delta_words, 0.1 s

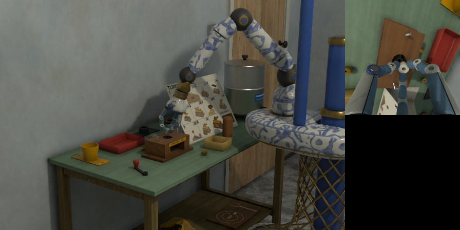R -17 636 2132, -33 94 -2, -60 -19 78, 17, tips 0 -15 146, 16 9 146, -14 8 145. Base. Camera 750, 0 26 97, 100 0 0

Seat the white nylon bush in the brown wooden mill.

R down 2 tipaway 0 close 15t500511495i484491492m514494493 B500500500
